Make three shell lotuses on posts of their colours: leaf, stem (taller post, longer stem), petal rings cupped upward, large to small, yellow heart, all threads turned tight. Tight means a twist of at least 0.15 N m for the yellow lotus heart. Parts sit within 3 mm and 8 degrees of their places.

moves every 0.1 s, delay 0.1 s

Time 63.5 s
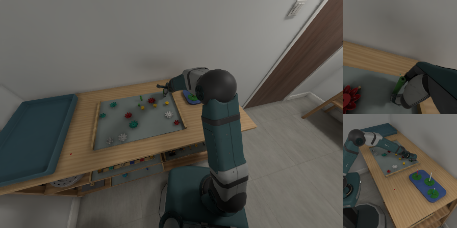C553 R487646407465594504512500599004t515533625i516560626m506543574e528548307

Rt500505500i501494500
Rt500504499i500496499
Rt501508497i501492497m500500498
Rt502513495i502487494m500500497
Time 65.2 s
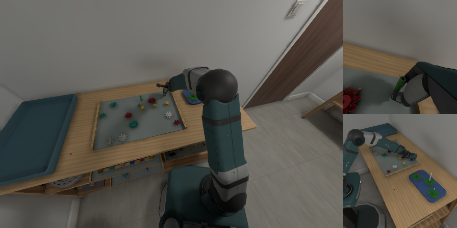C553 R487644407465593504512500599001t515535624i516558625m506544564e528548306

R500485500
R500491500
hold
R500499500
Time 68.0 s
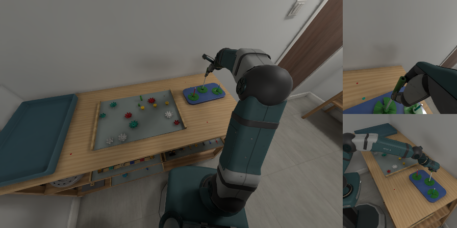C553 R560613421470594519555500584001t515535624i516558625m507545562e551542300

R501501500501500500500
hold
R500500500500500500500
hold
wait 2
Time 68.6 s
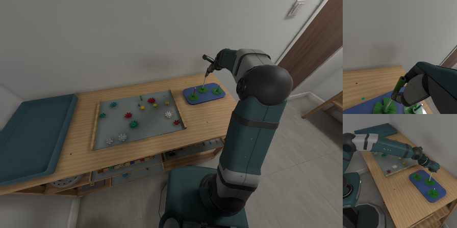C553 R561614421471594519555500584001t515535624i516558625m507545562e551542300

R500501500
hold
R499503500
R499505500
R500506500
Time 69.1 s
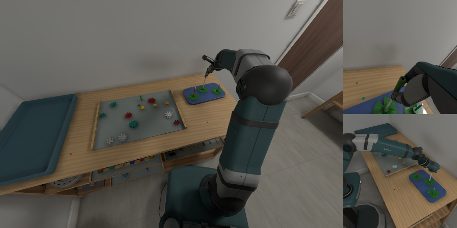C553 R560614421470594519555500584001t515535624i516558625m507545562e551542301

R500506500
R500506500
R500506500
R500506500
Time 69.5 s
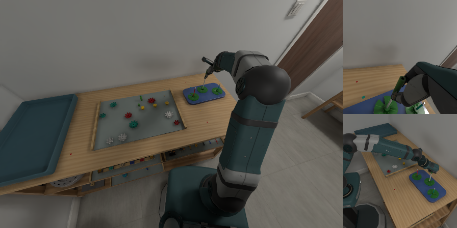C553 R560617421470594519555500584001t515535624i516557625m507545562e551543301

R500505500
R500503500
hold
hold
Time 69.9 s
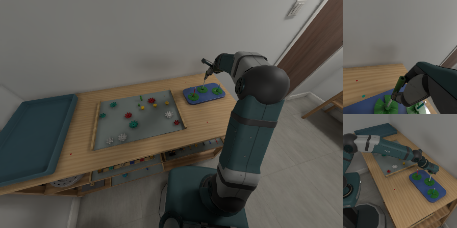C553 R560619421470594519555500584001t515535624i516558625m507545562e551543302

R500507500
R500515500
R500523500
R500526500
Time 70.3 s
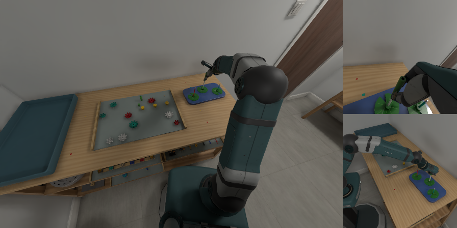C553 R560624421470594519555500584001t515535624i516557625m507545562e552544303

R500528500
R500528500
R500526500
R501521500
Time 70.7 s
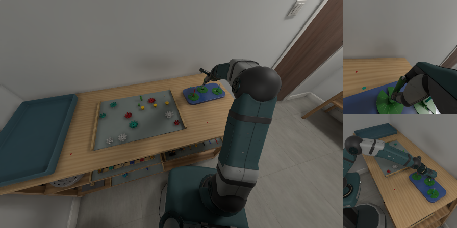C553 R560635421470594519555500584001t515535624i516557625m507545562e552547307

R501514500
R500508500
R500503500
hold
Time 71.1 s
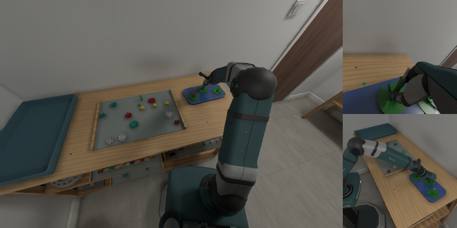C553 R560639421470594519555500584001t515535624i516557625m507545562e552548309

hold
hold
Rt501507498i501494498
Rt500499500i500499500
Rt500498500i500502500
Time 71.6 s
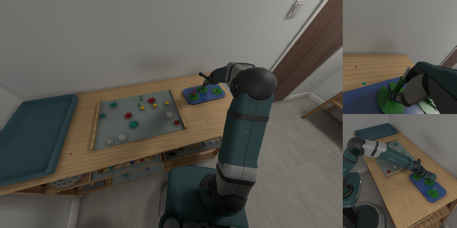C553 R560639421470594519555500584002t515534625i516558625m507545562e552548309

Rt500496500i500504500
Rt500491500i499510500m500500502
Rt500484500i499518500m500497504
Rt500487500i499514500m500500506
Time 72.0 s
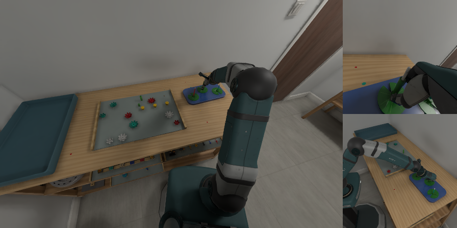C553 R560639421470594519555500584009t515530625i516563626m507545563e552548309

Rm500499507
Rt500498500i500502500m500500506
Rm500500505
Rm500500503
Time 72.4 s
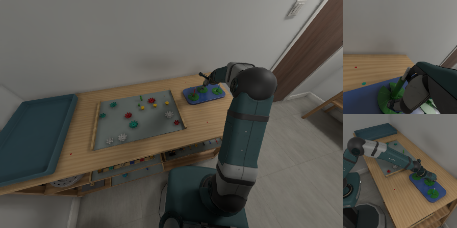C553 R560639421470594519555500584028t515517625i515576626m507543571e552548309

hold
Rm500500501
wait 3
R500495500
R500488500
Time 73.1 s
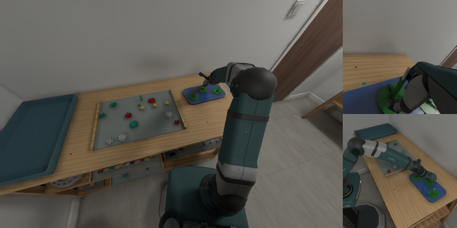C553 R560639421470594519555500584028t515517625i515576626m507543574e552548308

R500478500
R500468500
R500458500
R499449500
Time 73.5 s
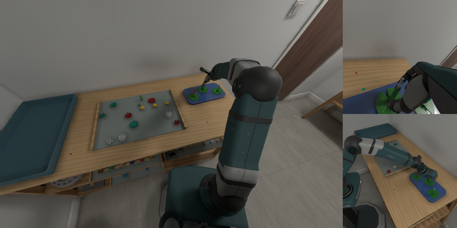C553 R561626421470594519555500584028t515517625i515576626m507543574e552545304

R493445498500499500500
R482443496500497500500
R467454493500494500500
R451474490500491500500
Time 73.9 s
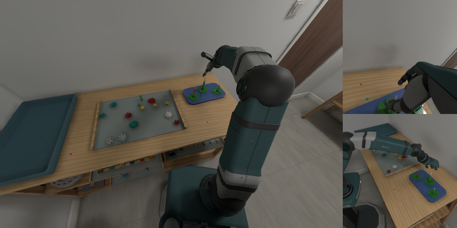C553 R556607420470593519552500585028t515517625i515576626m507543574e550541299

R440496488499489500500
R436510488499488499500
R437517488500488499500
R436519487500488499500
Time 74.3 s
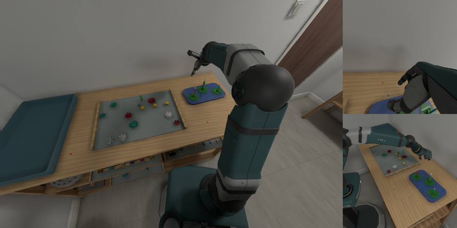C553 R529606414468594513537499593028t515517625i515576626m507543574e543538294

R435519487499487499500
R435519487499487499500
R435520487499487499500
R436519486500487499500
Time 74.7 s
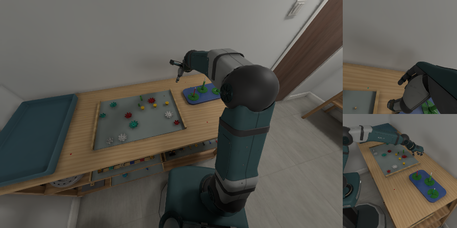C553 R504614409468595506519500598028t515517625i515576626m507543574e536539295

R436519486500487499500
R436519487500487499500
R435518487500488499500
R436519486500488500500
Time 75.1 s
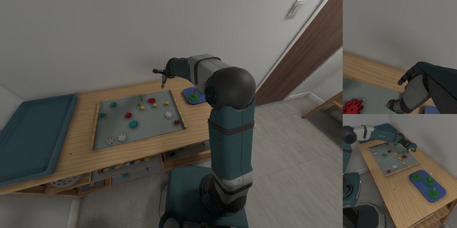C553 R479622404470595500501500600028t515517625i515576626m507543574e528542298

R439518487500489500500
R445518488500490500500
R454517490500492500500
R463517492500494500500
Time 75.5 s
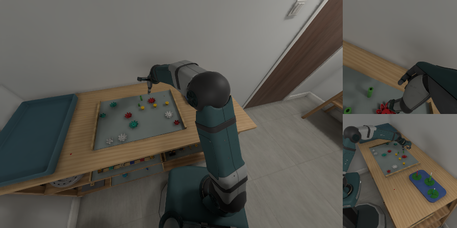C553 R459629399471596496488500599028t515517625i515576626m507543574e521546301

R474516494500496501500
R483513495
R491509497500499501500
R496506498500499500500
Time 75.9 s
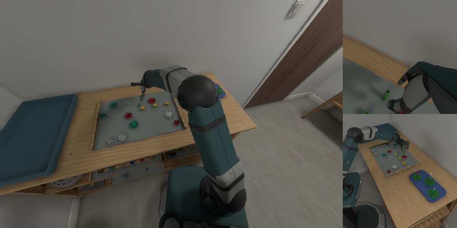C553 R449635397471595495483500599028t515517625i515576626m507543574e515550303

R498503500
R500501500
hold
hold
hold
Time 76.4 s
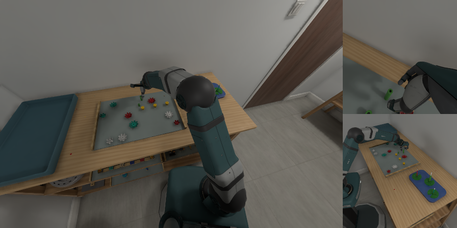C553 R448636397471596495482500598028t515517625i515576626m507543574e515551304

R498506499t500506500i500494500
R496512499500499500500
R495516499t500506500i500494500
R496517499t500505500i500494500
R496515499500499500500t500501500i500498500
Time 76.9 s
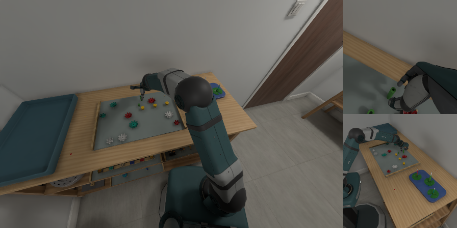C553 R447640397471596494481500598019t515523625i515571626m507543574e513552305

R496512500t501506499i501494499m500500499
R498509500t500501500i500498500m499500500
R499506499t500505499i500494499
Rt501509498i501491498m500500497
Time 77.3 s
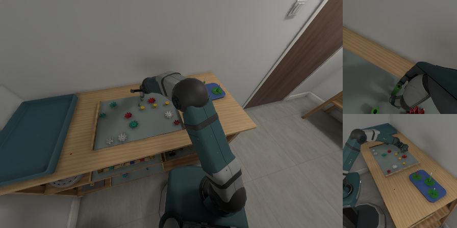C553 R446646397471596494480500598012t515527624i515566625m506543574e512555307

Rt500501500i500501500m500500501
R500500500t500497501
hold
hold
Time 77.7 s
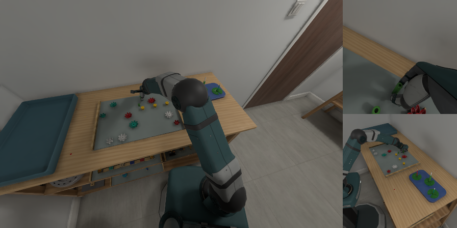C553 R445646396471596494480500598010t515529624i516565625m506543574e512555307

Rt500506500i500496500
hold
Rt500506500i500495500
Rt500505500i500495500
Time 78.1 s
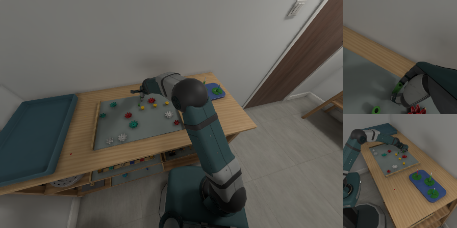C553 R445646396471596494480500598004t515533625i516561625m506543575e512555307

Rt499500500i500495500
Rt500502499i500499499
Rt501507498i501495498m500500499
Rt501513496i501491497m500500497
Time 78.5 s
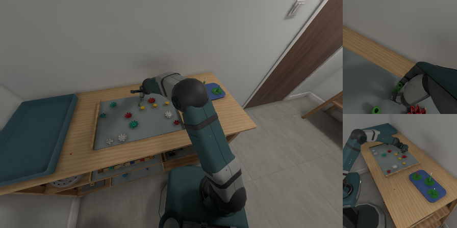C553 R445646396471596494480500598003t515534625i516559625m506543575e512555307

Rt501515495i502488496
Rm500500497
Rt502513496i502488496m500500497
Rt501509497i501492497m500500497
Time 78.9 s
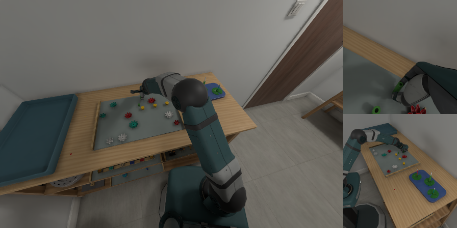C553 R445646396471596494480500598000t515536624i516559625m506544571e512555307

Rt502505499i501495499m500500497
Rm500500497
Rm500500497
R500498500t501506498m500500497
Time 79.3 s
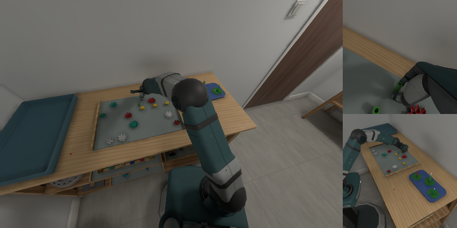C553 R445646396471596494480500598001t515535624i516559626m506544568e512555307

R500495500
R500489500
R500486500
R500485500
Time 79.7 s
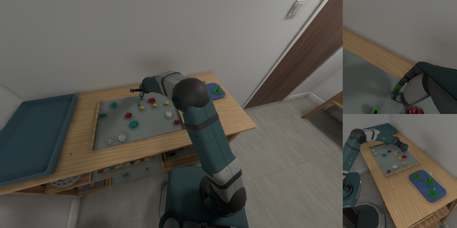C553 R445642397471596494480500598001t515535624i516559626m506544565e512554306

R500486500
R500491500
R501496500
hold
